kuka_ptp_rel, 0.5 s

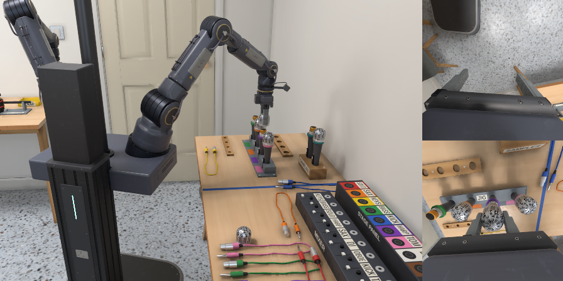R joints 22 30 -23 81 -5 58 -147, 423 -528 197, 0 0 -100, -95 -31 0, 44. L joints 24 3 -5 105 -19 63 -22, 337 427 288, 0 0 -100, 0 100 0, 110. Torso joints 535. Base. Camera -1109 -692 734, 89 23 -38, 25 -97 0

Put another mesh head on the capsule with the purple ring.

R: PTP_REL {A1 2.04, A2 1.10, A3 2.25, A4 0.81, A5 -1.09, A6 -2.12, A7 -7.57}
R: GRIP(33.0)
